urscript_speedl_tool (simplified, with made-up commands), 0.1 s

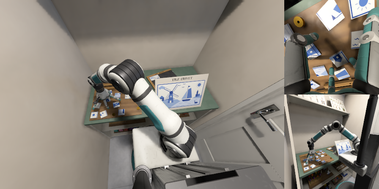R -308 728 413, 4 99 -12, -38 12 92, 115, tips 0 -65 147, 111 -36 131, 38 53 147, -38 53 147, -111 -36 131. Base. Head -8 56. Camera 777, 0 83 56, 100 0 0

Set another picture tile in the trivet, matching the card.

speedl(in_tool([-0.007, 0.001, 0.051, 0.00, 0.00, 0.00]), a=5)
rq_move(69)
set_thumb([0.000, 0.000, 0.000])
set_index([0.000, 0.000, 0.000])
set_middle([0.000, 0.000, 0.000])
set_ring([0.000, 0.000, 0.000])
set_little([0.000, 0.000, 0.000])
set_base([0.000, 0.000, 0.00])
set_head([0.00, 0.00])
